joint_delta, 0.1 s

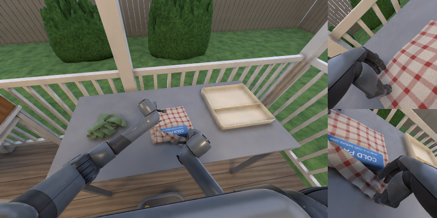R joints -24 14 -30 123 -26 -73 53, 396 -196 837, -2 2 -100, 91 -40 -3, 36, tips 16 20 123, 26 73 125, 6 73 125, -15 73 121. L joints 35 13 -52 75 6 -60 54, 628 -14 835, 2 -1 -100, -99 13 -2, 39, tips 17 -19 124, 26 -75 124, 6 -75 124, -15 -75 121. Torso joints 726. Base. Head -8 50. Camera 126 -11 1476, 64 -9 -77, -14 -99 0

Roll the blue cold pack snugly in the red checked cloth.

R500500501484499515506499t500500500i500499500m500499500r500500500 L500500500500500500500501t500500500i500500500m500500500r500500500 B500500500
